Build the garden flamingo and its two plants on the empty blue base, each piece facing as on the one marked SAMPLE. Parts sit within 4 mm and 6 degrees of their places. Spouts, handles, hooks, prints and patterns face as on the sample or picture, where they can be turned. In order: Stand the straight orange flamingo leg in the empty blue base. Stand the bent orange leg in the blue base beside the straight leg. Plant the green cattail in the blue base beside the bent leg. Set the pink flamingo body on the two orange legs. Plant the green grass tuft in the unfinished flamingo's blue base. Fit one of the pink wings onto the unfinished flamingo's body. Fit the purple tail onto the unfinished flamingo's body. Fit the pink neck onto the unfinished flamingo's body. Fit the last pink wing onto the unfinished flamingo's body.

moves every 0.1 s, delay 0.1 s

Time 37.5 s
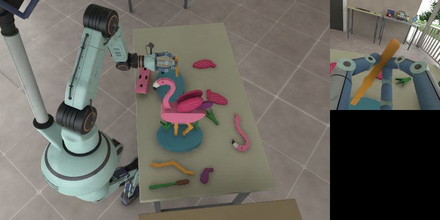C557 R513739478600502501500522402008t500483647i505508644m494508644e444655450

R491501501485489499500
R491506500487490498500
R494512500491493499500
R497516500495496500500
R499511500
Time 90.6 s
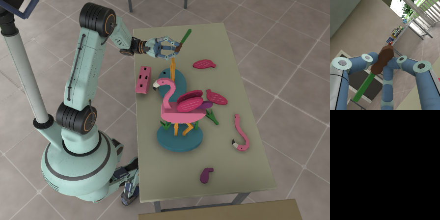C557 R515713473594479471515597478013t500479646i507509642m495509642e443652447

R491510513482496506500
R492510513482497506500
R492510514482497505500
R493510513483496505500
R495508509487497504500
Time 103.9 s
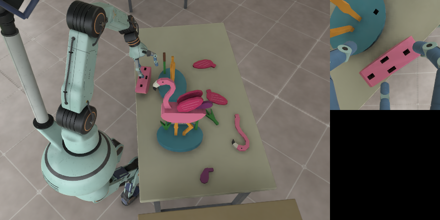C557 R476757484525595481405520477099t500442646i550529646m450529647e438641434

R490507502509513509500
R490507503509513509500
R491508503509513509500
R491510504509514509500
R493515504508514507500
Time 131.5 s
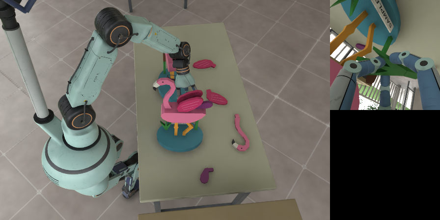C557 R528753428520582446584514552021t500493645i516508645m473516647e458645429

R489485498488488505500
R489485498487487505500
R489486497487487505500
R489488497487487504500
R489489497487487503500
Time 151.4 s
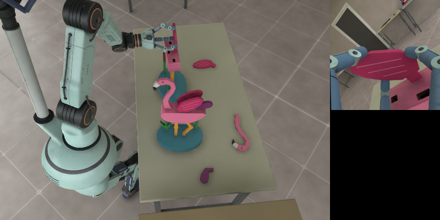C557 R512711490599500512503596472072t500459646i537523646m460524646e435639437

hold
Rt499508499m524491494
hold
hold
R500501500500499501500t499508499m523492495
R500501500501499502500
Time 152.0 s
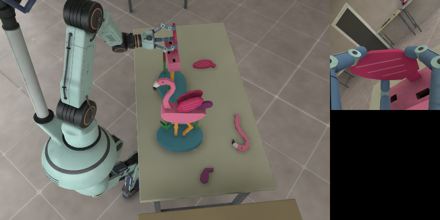C557 R512712491599501513503596472072t500459646i538522646m460524646e435639437

R500501499502500502500
R500502499502500502500t499508498i481497496m523491494
R501503499502500502500t499508498
R501505499502500502500t499508498
R501506500t499508498m522491495
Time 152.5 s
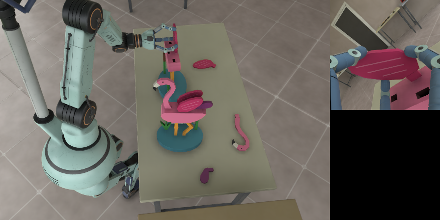C557 R512712490599503513501597475071t500458646i538521646m461523646e435638436

R501507500t499508499m523491495
hold
hold
R500502500
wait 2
R500503500499500500500
R500505501499500499500
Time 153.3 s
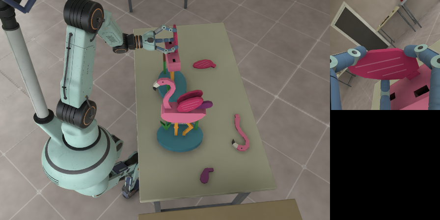C557 R512714490599503513500597475071t500458646i538521646m461523646e436639438

R500506501499500499500
R500507501
R500506500t499509498i481500497m522490495
R500504500500500500500
R500502500
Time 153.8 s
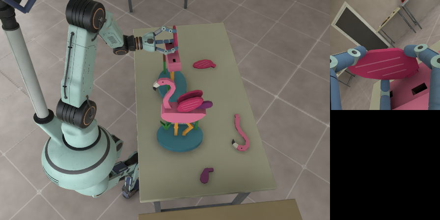C557 R512716491599501513502596474071t500457646i538520646m461523646e437641440

hold
Rt499509498m521491495
R500503500
R500505500501500500500
R501506500
R501507500
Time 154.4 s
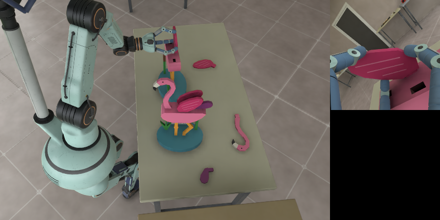C557 R512716491599501513503597475071t500457646i538520646m461522646e437641441

hold
hold
hold
R501501500
R501498500t499508499i488497498m516495497
R500498499499501500500t500502500i495500500m506498500
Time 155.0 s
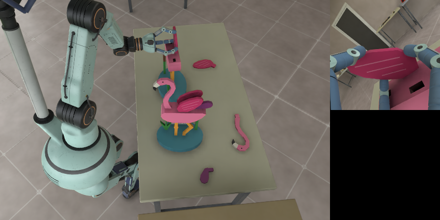C557 R513717491599501513502597475071t500457646i538520646m460522646e437641440

Rt500498500i501500500m499499500
Rt500495500i503501500m498500500
Rt500494500i505502500m497501500
Rt500494500i505503500m497502500
Ri503503500m497503500
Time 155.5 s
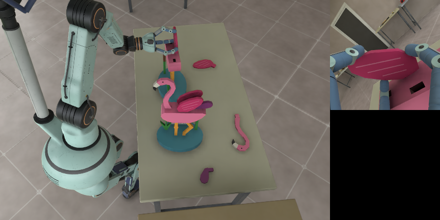C557 R513716490599502512502597474080t500452646i542522647m457523647e437641440

hold
Rm498503500
Ri500501500
hold
Rm499503500
hold
R499501500
R490501499
R481500496500500500500
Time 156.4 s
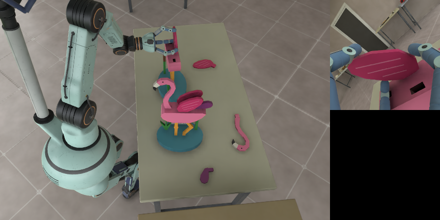C557 R511716490599502512501597475085t500450646i544525647m455526647e436641440

R477497490503502501500
R479495483507505502500t500506501i495497500m504498500
R488493478512507503500t500510501i491495500m510494500
R497493475515509503500t500505500i496498500m510493500
R502493474516510503500t500505500i495498500m504497500
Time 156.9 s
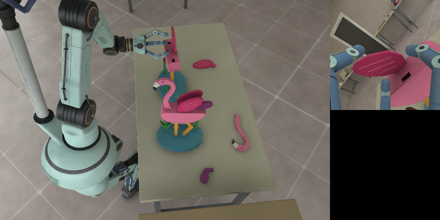C557 R502714480600504503496600491071t500457647i538521647m462523647e432637435

R504494475516510503500t500501500i499500500m500499500
R505495476516510503500t500505499i494497499m504497499
R505496477516510503500t500502500i498499500m502498500
R505497478516510502500t500506499i493496499m507496499
R506497479516511502500t500499500i501500500m501500500
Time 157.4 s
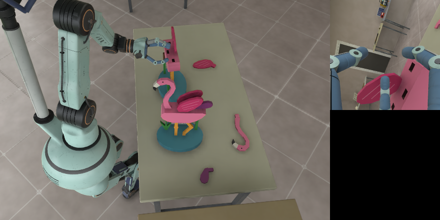C557 R504711467599510487493597523062t500461646i533520646m466520646e430633427

R506498480516510502500m499500500
R505498481516510501500
R505499482516510500500
R506500482516510500500
R507500484516510500500
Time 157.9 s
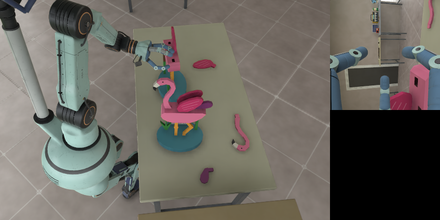C557 R507711456595517473499585553064t500460646i535520646m465519646e430632422

R507500485516510499500
R508501487516510499500
R510502488516510499500
R511503489516511498500
R512503490516510497500
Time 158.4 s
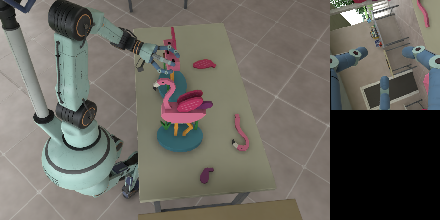C557 R512712448589525461514565575064t500460646i535520646m465519646e430631421

R513503491516510497500
R514504491516510497500
R517506493515510497500
R519506493515511497500
R520507493515511496500
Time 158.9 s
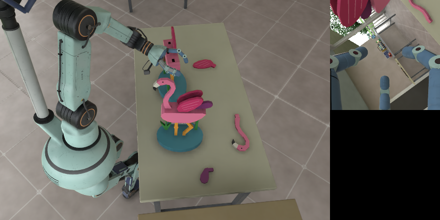C557 R520715443582532453534539586064t500460646i535520646m465519646e434633423

R521507493515510496500
R523508493515511496500
R525509492515512497500
R526510491514511497500
R526511490514511497500
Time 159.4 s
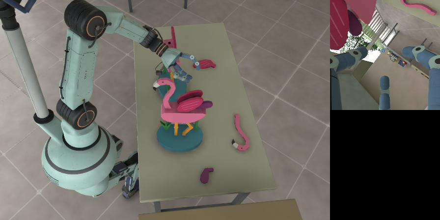C557 R533719438574540446555512583064t500460646i535520646m465519646e441636427

R527511489515512497500
R528511488515512497500
R527511488514512497500
R526510487514512497500
R526510487514512498500
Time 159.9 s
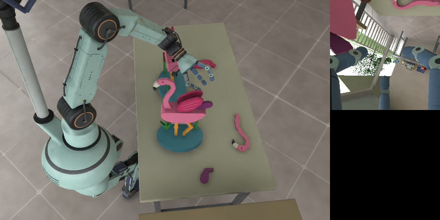C557 R547726431563551442573487567064t500460646i535520646m465519646e451641428

R525510486514512498500
R525509486514511498500
R525508486515511498500
R524508485515512497500
R524508483515512497500
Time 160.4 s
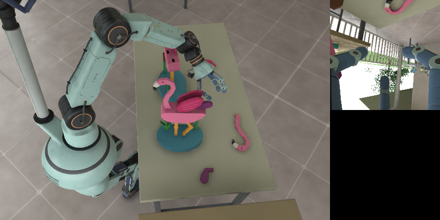C557 R559731423554563444583469546064t500460646i535520646m465519646e459644427

R523508482515512497500
R523507482515511497500
R522507481515511497500
R520507479514512497500
R519507477514512497500
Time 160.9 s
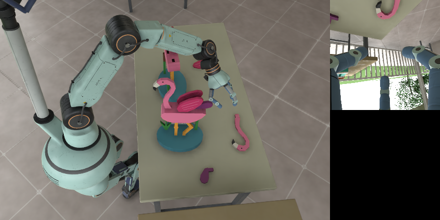C557 R572735412545576453588454512064t500460646i535520646m465519646e469649421

R517508476514512497500
R515509474514513497500
R513509473513513497500
R510511471512514498500
R507512470512514498500
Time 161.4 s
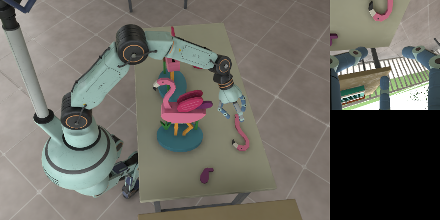C557 R579740399540583462585450481064t500460646i535520646m465519646e475652415

R503515469512515499500
R499516468512515500500
R495518468511515500500
R492519468510516501500
R488521469510516502500
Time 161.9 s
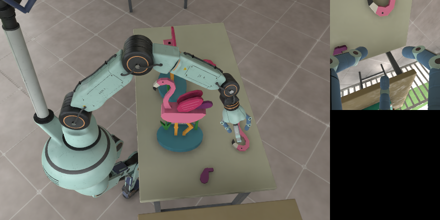C557 R578750380530591471572458445064t500460646i535520646m465519646e481656404

R486522469510516503500
R483522470509516503500
R481523473509516503500
R478524474509516504500
R477523476509516505500
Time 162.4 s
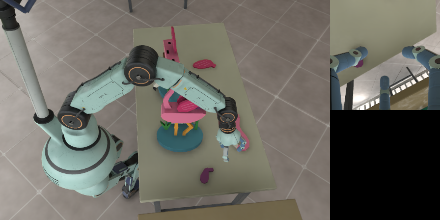C557 R568763365518597481553474419064t500460646i535520646m465519646e484658395

R474524477508517505500
R474524479508517505500
R472524482508516505500
R471525484508516505500
R471527486508515505500
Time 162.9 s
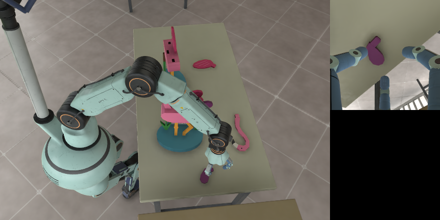C557 R552777355505600493526492404064t500460646i535520646m465519646e485661386

R475529489507513505500
R484526494504508504500
R494520498
R499511500
R500504500
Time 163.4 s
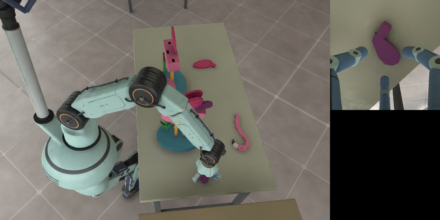C557 R545788352500600500514500401064t500460646i535520646m465519646e488666381

hold
hold
R501508499
R502515499500501500500
R502513499
R501509499
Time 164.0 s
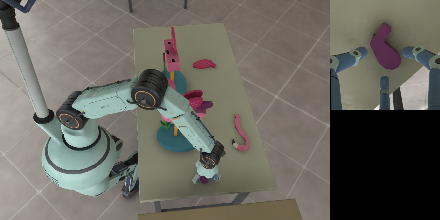C557 R545793352499600500513500401064t500460646i535520646m465519646e490669380

R500504500
hold
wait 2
Rt500504500i496498500m504498500
hold
Rt500504500m504498500
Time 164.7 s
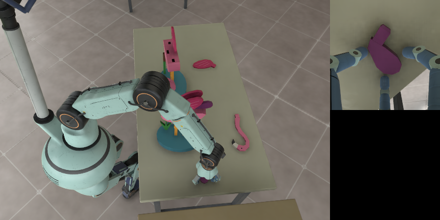C557 R545794352500600500513500401061t500462646i534520646m467519646e491670380

Rt500504500i496498500m504498500
Rt500504500i496498500m504498500
Rt500504500m504498500
Rt500504500i497498500m504498500
Rt500504500i497498500m504498500
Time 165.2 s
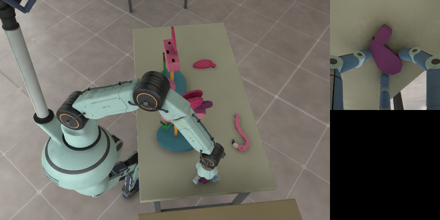C557 R545794352500600500513500401050t500467646i529517646m472516646e491670380

Rt500504500i497498500m504498500
Rt500504500i501500500m504498500
Rt500499500i500500501m501500500
Rt500503499i494497498m505498498
Rt500507498i489494497m510495496
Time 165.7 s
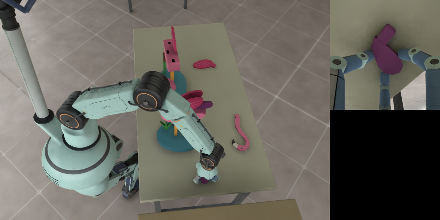C557 R545794352500600500513500401044t500471646i529517646m475514647e491670380

Rt500510496i485492494m514492494
R500499500i486492495m513494495
R500496500i485492495m512497496
R500492500t500505498m512499496
R500488500i486492495m512500496
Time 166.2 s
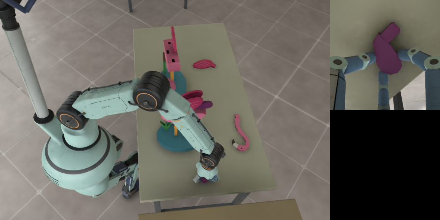C557 R545793352500600500513500401037t500476644i528516646m478509645e490669380

R501486500i486491495
R500487500m512501496
R500490500
R500495500
hold
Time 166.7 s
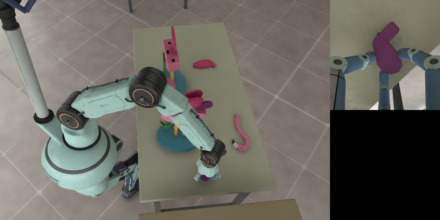C557 R545787352500600500513500401037t500476644i529515646m479510645e488666381

Rt500504499i484493495m512501497
hold
R502495502500499500500t500506498i480490492m514501495
R506487505500498500500m515500495
R512477513499495501500i480490492
R519468522498491502500i481491493
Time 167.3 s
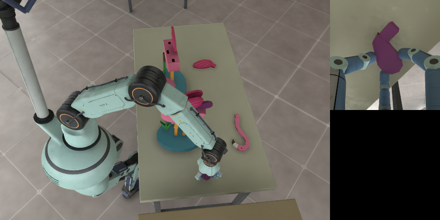C557 R547783353500600500515500401037t500476645i529516647m479511645e487664383

R523464530498489503500
R524463534497488503500i481491492m515500495
R522464535496488503500
R520464537495488503500m515501495
R517463538494488504500
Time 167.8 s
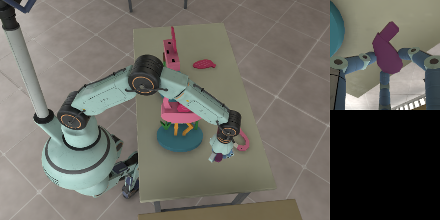C557 R559763370495600493536495407037t500476645i529516646m479511645e487662394

R514462539493488504500
R510462539492488503500t500504499i480491492
R506463540492489502500m514500495
R503463540491490502500
R500463540490490503500
